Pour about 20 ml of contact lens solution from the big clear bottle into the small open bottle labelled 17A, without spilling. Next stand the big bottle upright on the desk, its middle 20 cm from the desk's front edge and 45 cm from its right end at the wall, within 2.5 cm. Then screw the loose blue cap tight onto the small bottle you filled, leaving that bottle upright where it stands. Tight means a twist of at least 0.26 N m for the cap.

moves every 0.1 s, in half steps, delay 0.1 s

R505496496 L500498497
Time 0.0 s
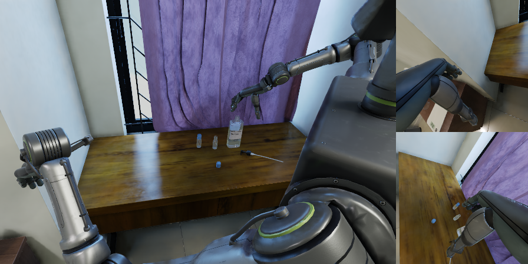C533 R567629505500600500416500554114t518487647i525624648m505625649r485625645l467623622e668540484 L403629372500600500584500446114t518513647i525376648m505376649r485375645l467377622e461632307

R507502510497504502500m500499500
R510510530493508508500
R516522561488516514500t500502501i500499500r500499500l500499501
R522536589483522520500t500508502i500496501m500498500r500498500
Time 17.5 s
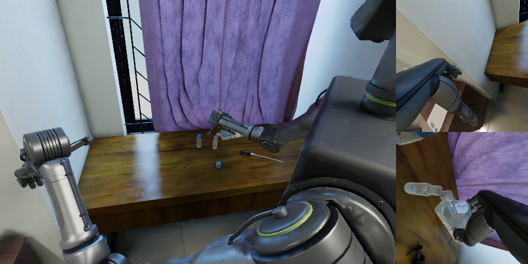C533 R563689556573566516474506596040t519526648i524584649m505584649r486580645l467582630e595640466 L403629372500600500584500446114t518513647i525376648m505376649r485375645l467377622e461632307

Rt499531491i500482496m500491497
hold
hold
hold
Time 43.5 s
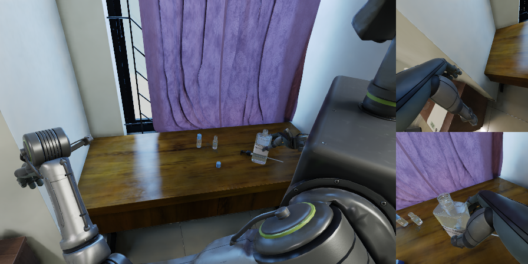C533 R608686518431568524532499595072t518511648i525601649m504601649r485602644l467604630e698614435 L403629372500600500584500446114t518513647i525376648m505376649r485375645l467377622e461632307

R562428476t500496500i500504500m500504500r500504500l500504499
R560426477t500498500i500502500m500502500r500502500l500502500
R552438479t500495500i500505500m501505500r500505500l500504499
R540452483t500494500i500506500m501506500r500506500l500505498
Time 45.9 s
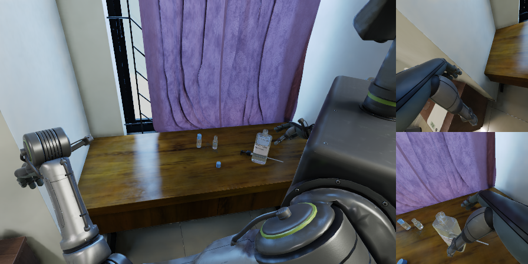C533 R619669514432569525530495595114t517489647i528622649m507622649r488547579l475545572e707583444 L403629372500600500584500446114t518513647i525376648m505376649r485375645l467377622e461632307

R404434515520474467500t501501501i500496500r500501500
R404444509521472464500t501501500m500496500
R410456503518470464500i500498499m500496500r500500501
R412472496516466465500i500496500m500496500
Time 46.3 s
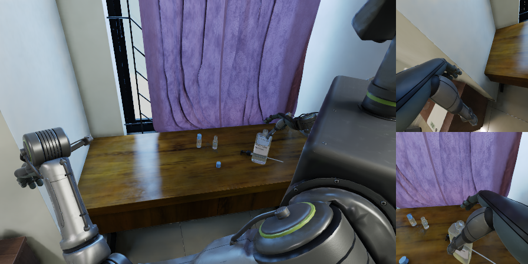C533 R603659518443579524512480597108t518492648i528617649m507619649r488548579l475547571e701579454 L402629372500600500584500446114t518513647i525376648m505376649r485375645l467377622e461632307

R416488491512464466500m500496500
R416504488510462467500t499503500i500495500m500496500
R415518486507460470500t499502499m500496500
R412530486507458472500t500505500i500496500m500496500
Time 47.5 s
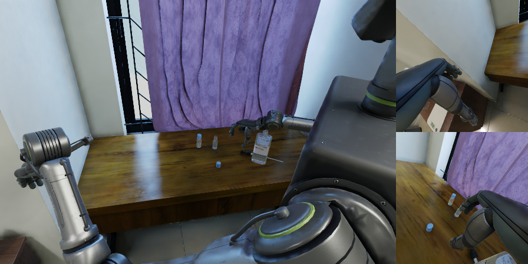C533 R563676511475597506439479577078t518506648i528602649m507602649r488548579l475547571e675623457 L403629372500600500584500446114t518513647i525376648m505376649r485375645l467377622e461632307

R440568480501456474500t500503500
R442568479499454476500t500505500i500496500m500495500
R440568480500454477500t500503500i500497500
R441564482500454480500t500505500i500496500m500496500
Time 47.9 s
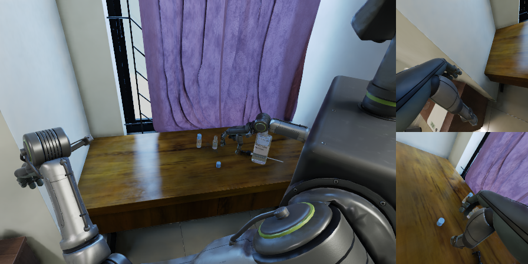C533 R554687507488599502420490559068t518510648i528597649m507597649r488548579l475547571e661636455 L403629372500600500584500446114t518513647i525376648m505376649r485375645l467377622e461632307

R441560482500454483500i500497500
R447552482499458486500t500505500i500495500m500496500
R456540485500466490500
R469526488501478494500t500504500
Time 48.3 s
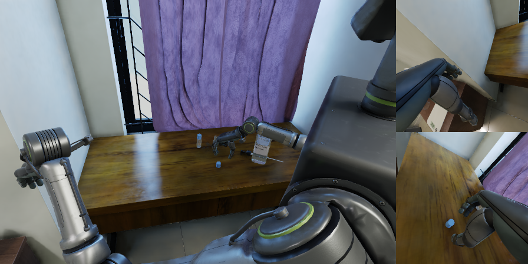C533 R546696505497600500409497540060t518515648i528593649m507593649r488548579l475547571e646644455 L403629372500600500584500446114t518513647i525376648m505376649r485375645l467377622e461632307

R484512492500488497500t500504500
Rt500503499i500498499m500498499r500500499
Rt500501500i500500499m500499500r500499500
Rt500501500i500501500
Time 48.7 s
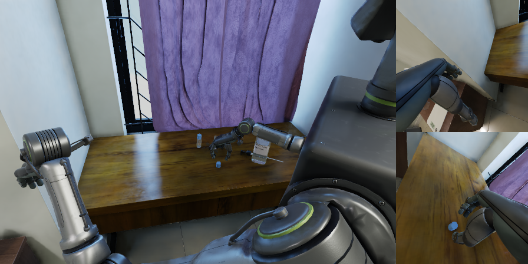C533 R542700504500600500405500531052t518520648i528589649m507590649r488548578l475547570e640646454 L403629372500600500584500446114t518513647i525376648m505376649r485375645l467377622e461632307

hold
hold
Rr500501500
R499504498m500499500
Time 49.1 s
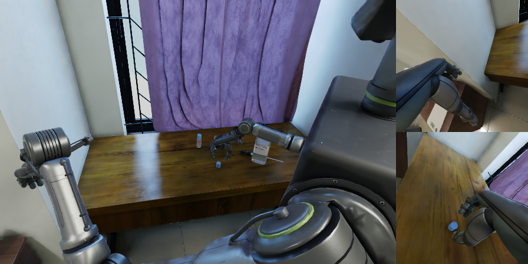C533 R542700504500600500405500531052t518520648i528591649m507590649r488547579l475546570e640646454 L403629372500600500584500446114t518513647i525376648m505376649r485375645l467377622e461632307

R497520500t500505499i500498500m500497499r500500499
R497534502t500501500i500499500m500499500r499500500
R497542502t500503500i500497500m500498500r499500500
R497542502t500503500i500498500m500498500r500500499
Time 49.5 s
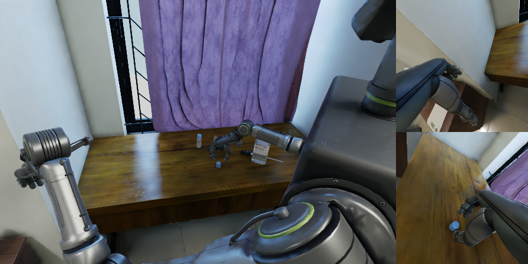C533 R542704504500600499405500531049t518523648i528590649m507589649r488548578l475546570e639647454 L403629372500600500584500446114t518513647i525376648m505376649r485375645l467377622e461632307

R497540500t500501500i500500501m500499500r501500500
R499536498t500502500i500498500m500497500
R500530497t500501500i500499500m500499500
R500524497t500506499i500496499m500497499r500500499
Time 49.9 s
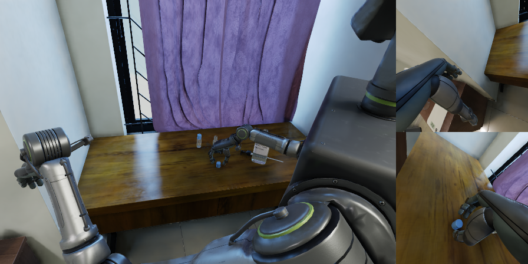C533 R541710505500600499405500531044t518525648i528588649m507586649r489548578l475546570e636649452 L403629372500600500584500446114t518513647i525376648m505376649r485375645l467377622e461632307

R500514497t500502500i500497500m500498500r499500500
R502506499t500503500i500498500
Rt500508499i499496500m500496500r500501498l500500498
Rt500501500i500498500m500498500r500500501l500500501
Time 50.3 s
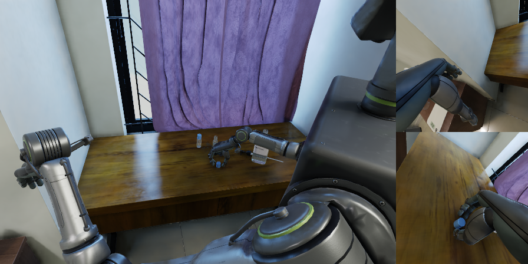C533 R541713505500600500405500531038t518528648i528585649m507584649r488548578l475546570e635650450 L403629372500600500584500446114t518513647i525376648m505376649r485375645l467377622e461632307

Rt500502500i500496500m500496500r500500501
Rt500503501i500494500m500494500
Rt500508500i500491500m500491500
Rt500510500i500489500m500490500
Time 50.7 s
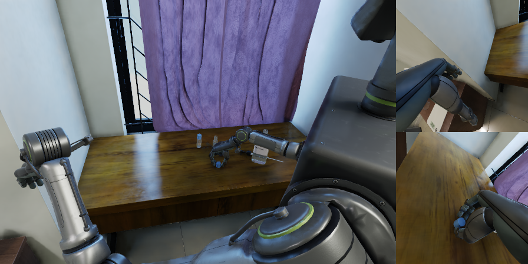C533 R541713505500600500405500531026t518534648i528578649m507577649r488548579l474546571e635650450 L403629372500600500584500446114t518513647i525376648m505376649r485375645l467377622e461632307

Rt500502500i500499500m500499500l501500499
Rt500507498i499498499m500499499r500500497l501500498
Rt501514495i499496498m500496497r500500496l501500497
Rt501514495i499494498m500494497l501500497
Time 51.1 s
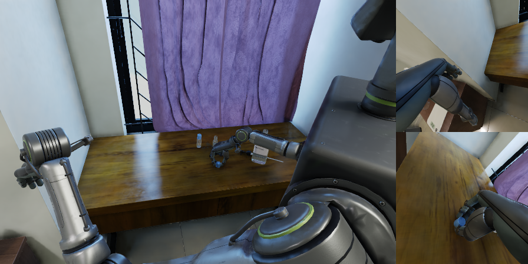C533 R541713505500600500405500531018t518538648i528575649m507574649r488548577l475546570e635650450 L403629372500600500584500446114t518513647i525376648m505376649r485375645l467377622e461632307

Rt501514496i499491497m500492497r500500496l501501497
Rl501501497
Rm500492497r500500497l500501497
Rr500501497l500500497
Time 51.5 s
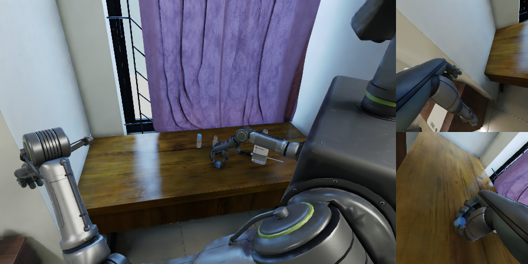C533 R541713505500600500405500531016t518539647i528574649m507573649r488548573l475547566e635650450 L403629372500600500584500446114t518513647i525376648m505376649r485375645l467377622e461632307

hold
R500496497t502514496i499493498r500501497l500501497
R499478498
R500456503501498502500r500501497
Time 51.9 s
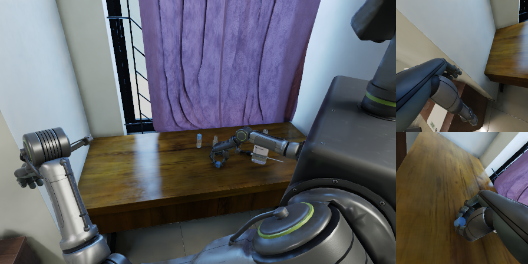C533 R541713505500600500405500531016t518539647i528574649m507573649r488549570l475548563e635650450 L403629372500600500584500446114t518513647i525376648m505376649r485375645l467377622e461632307

R500436523502490503500l500501499
R499428548505482506500
R498428577507472510500r499502499
R496430598508468511500
